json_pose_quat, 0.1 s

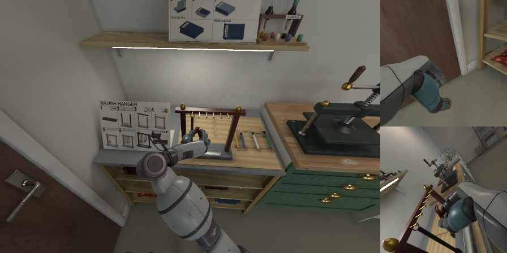R 562 -49 1078, 94 -23 -27, -25 -97 -5, 6, tips 21 45 153, 30 71 155, 6 71 154. L 214 324 364, 25 1 -97, -25 -97 -7, 40, tips 21 -27 153, 30 -88 154, 6 -88 155. Base. Camera 131 0 1537, 72 -2 -70, -3 -100 0
{"right": {"position": [0.562, -0.049, 1.078], "rotation": [0.057, 0.789, -0.113, 0.601], "gripper": 0.006, "thumb": [0.021, 0.045, 0.153], "index": [0.030, 0.071, 0.155], "middle": [0.006, 0.071, 0.154]}, "left": {"position": [0.214, 0.324, 0.364], "rotation": [0.019, -0.984, 0.128, -0.126], "gripper": 0.040, "thumb": [0.021, -0.027, 0.153], "index": [0.030, -0.088, 0.154], "middle": [0.006, -0.088, 0.155]}, "base": [0.000, 0.000, 0.000]}

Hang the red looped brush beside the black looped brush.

{"right": {"position": [0.567, -0.050, 1.079], "rotation": [0.055, 0.789, -0.118, 0.601], "gripper": 0.000, "thumb": [0.023, 0.054, 0.151], "index": [0.030, 0.063, 0.152], "middle": [0.006, 0.070, 0.155]}, "left": {"position": [0.215, 0.324, 0.365], "rotation": [0.020, -0.984, 0.128, -0.126], "thumb": [0.022, -0.027, 0.153], "index": [0.030, -0.088, 0.155], "middle": [0.006, -0.088, 0.154]}}
